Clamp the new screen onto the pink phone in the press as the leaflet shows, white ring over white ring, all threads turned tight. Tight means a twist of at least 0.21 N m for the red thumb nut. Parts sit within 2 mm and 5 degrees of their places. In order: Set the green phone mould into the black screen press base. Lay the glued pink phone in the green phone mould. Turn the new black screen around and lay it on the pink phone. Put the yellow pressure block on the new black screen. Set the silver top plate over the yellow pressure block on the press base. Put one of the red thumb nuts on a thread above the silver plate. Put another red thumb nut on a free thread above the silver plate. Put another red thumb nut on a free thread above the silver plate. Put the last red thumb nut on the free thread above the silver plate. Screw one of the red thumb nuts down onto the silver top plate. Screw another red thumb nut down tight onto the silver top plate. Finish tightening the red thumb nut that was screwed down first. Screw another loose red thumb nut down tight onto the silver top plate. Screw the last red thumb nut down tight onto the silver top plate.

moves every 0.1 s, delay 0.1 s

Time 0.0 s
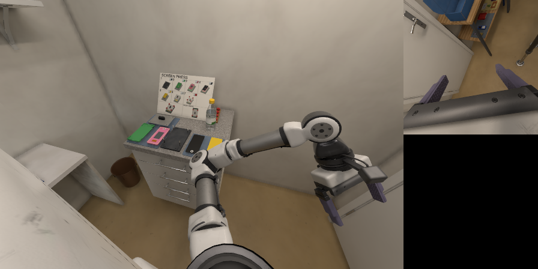C539 R598585284546571446411533469110e503600331

hold
B505499500
B516498500
B532495500
B546493500
B554492500
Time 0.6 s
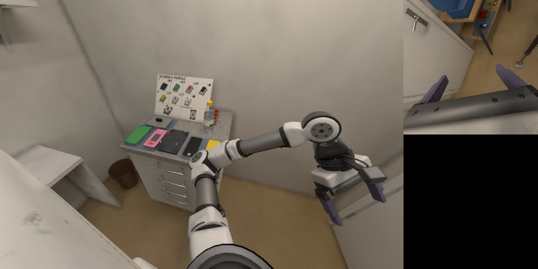C539 R598585284546571446411534469110e502600330

B556492500
B553493500
B544494500
B530495500
B514498500
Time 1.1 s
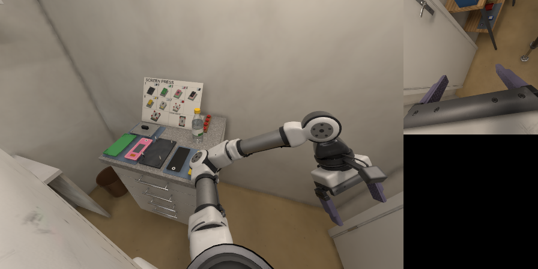C539 R598585284545571446411533469110e502600329

hold
hold
hold
hold
hold
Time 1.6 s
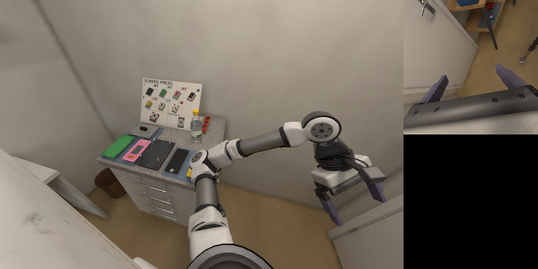C539 R598585284546571446411533469110e503600331

hold
R493501503500498500500
R485502507499495501500
R471504513499490501500
R460506518498486501495
R454507522498484501500
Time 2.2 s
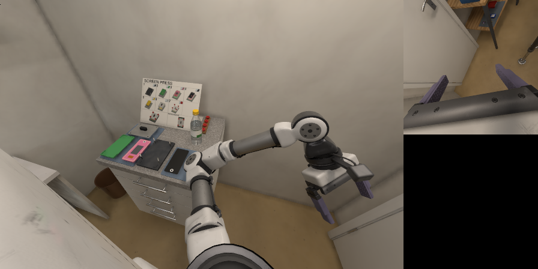C539 R591586287549571449413532462110e495603330

R451507523498483502494
R450507523498483502500
R450507523498483502500
R450507523497484501500
R450507523497484501496
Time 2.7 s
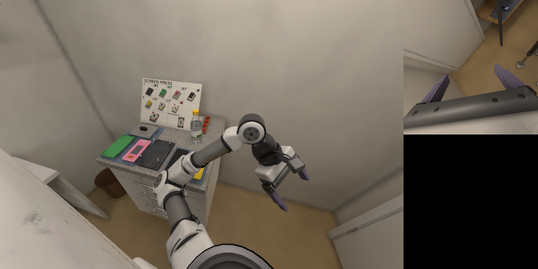C539 R566590299561570464429529436104e468613315

R451507523498483501500
R450507524498483502500e463510458
R450507524497483501500e458498453
R449507524497483501500e464499454
R449507524497483501500e470499454
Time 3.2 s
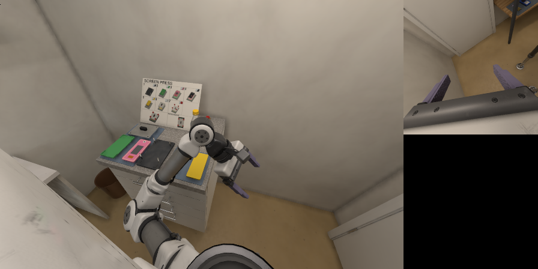C539 R539593311569569481453524415100e447620292

R450507524497483500500e474497456
R450506524498483500500e480498459
R449506523498483500500e481494460
R449507523498483500500e484493463
R448507524498483500500
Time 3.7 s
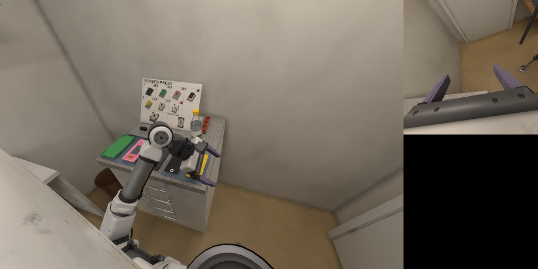C539 R509597325573568502485520403100e433619265

R449507524497483500500
R449507524497482499500
R449507524498482499500
R448506524499482499500
R448506524498483499500
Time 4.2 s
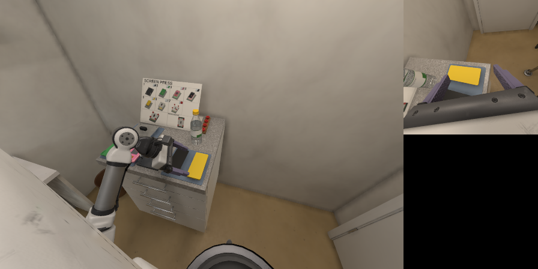C539 R484600336571568520513515402100e431619257

R448506524498483499500
R448507524499482499500e500500497
R447507523499482498500
R448507523499483498500
R448506524499483498500e493488497
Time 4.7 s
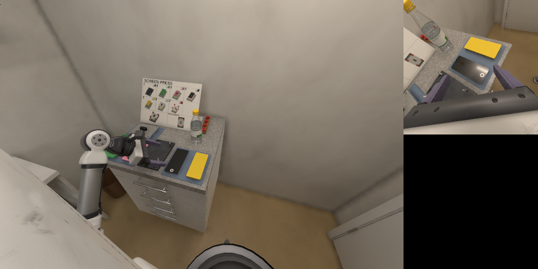C539 R456604348563566540544511411100e430619254

R448506524499482498500
R447506524499482498500
R447506524499482498500
R447506524500482498500
R447506524500482498500
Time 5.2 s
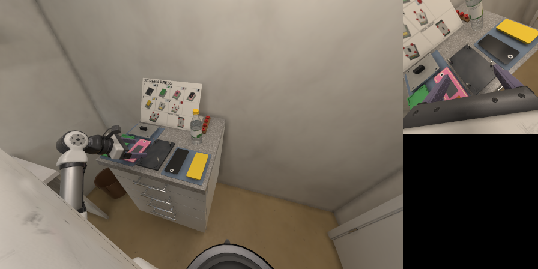C539 R428608361551565556570506429100e428613255

R447506524500482498500
R447505524500482498500
R446505524500482498500
R448505523500483498500
R452505521501484498500
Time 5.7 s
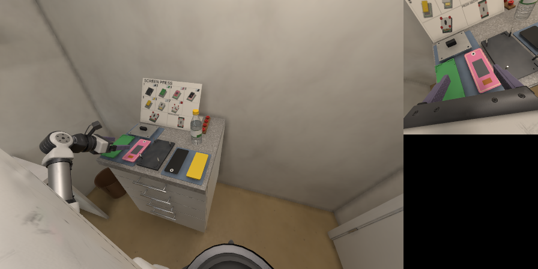C539 R399611373533564569589502455100e426606262

R465504516501488499500
R479502511501492500500
R491500506
R496499503
R499499502500499500500
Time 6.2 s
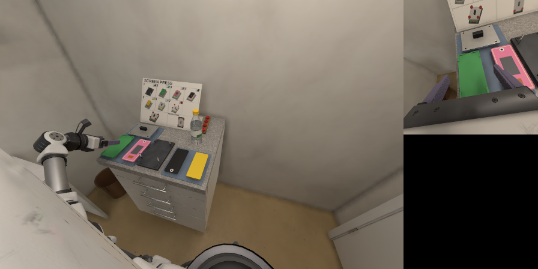C539 R383613379522563575596500472100e426600269

R500500501
hold
hold
hold
R500503503
R501507506
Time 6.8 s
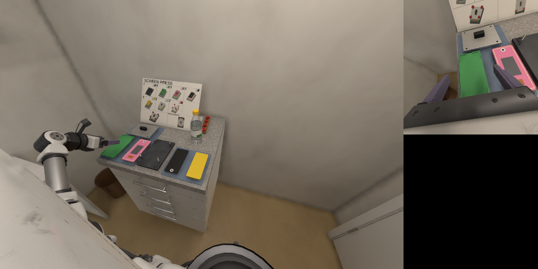C539 R382613380521563575596500473100e426600269

R502513511
R503518515500501500500
R504523517
R504523517
R503520513
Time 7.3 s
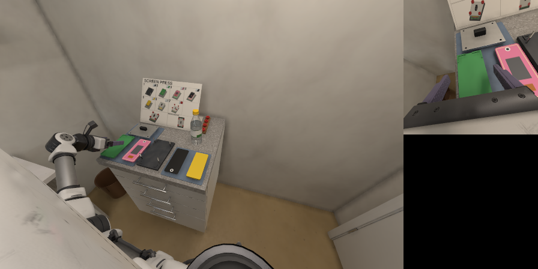C539 R384622387522563575596500472100e428601276

R502517509
R500513505
R500509503
R500504501
hold
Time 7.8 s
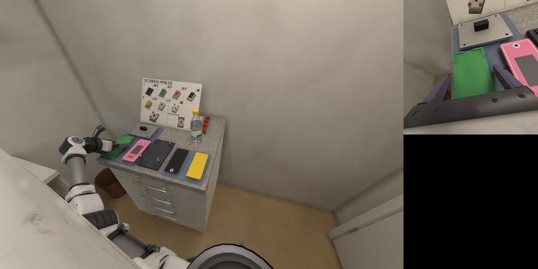C539 R384629390522563575596500472100e430602278

R500500500500500500494
hold
hold
hold
R500500500500500500494
hold
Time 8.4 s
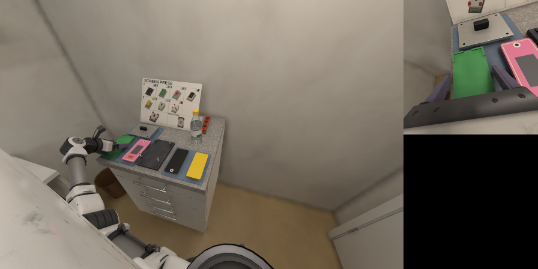C539 R384630390522563575596500472094e430602279

R500500500500500500494
hold
R500500500500500500494
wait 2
R500493500
R501486499
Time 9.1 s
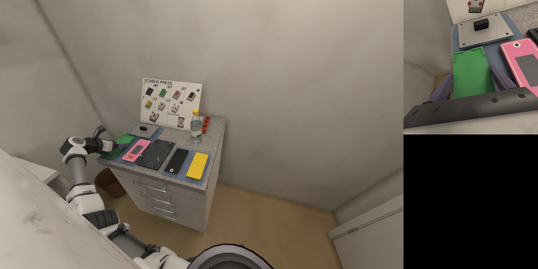C539 R384630390522563575596500472085e430602279

R505478498
R512475496
R526476493
R538480489
R546484487
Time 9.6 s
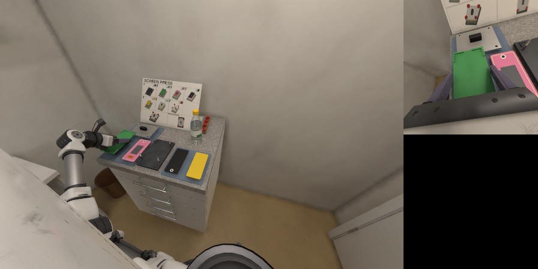C539 R392618388521563575596500473085e428603273

R548488486
R549492486500500500500
R550495486e506522481
R548499486
R543503488500500499500
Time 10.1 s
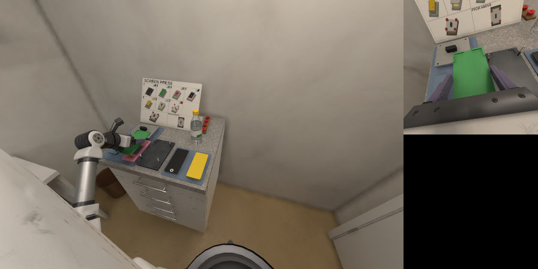C539 R417613381520563575596501473085e429614260

R529507492
R516508496
R506506498
hold
R500501500
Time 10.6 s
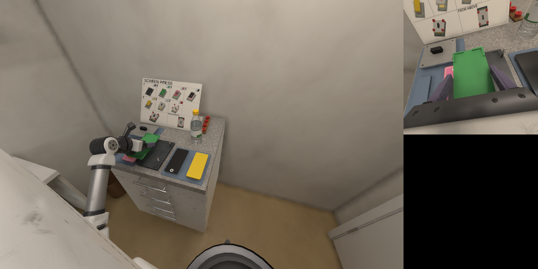C539 R429616378521563575596500474085e432621255

hold
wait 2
R506500499
R514499498
R523496497
R527495496
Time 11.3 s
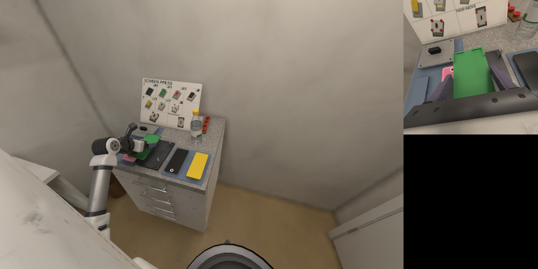C539 R431616377521563575596500473085e432622255

R524503497
R517515498
R509524499e513519497
R503526499e515521498
R500522500e512516498
